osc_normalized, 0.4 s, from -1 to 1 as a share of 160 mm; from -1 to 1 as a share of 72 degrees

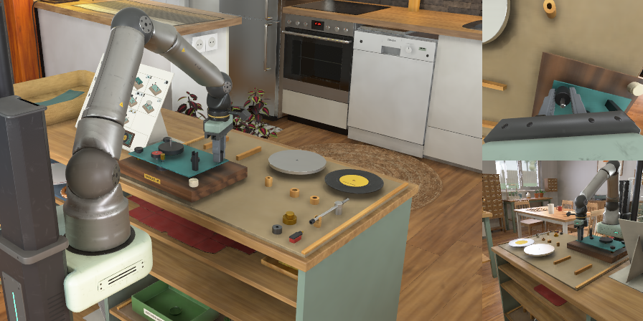R 577 121 85, 0 0 -100, -94 -34 0, 27. Base. Camera -681 -1052 784, 70 60 -38, 66 -75 1

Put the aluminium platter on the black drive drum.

[0.000, 0.000, 0.024, 0.000, 0.000, 0.000, 0.28, 0.000, 0.000, 0.000]
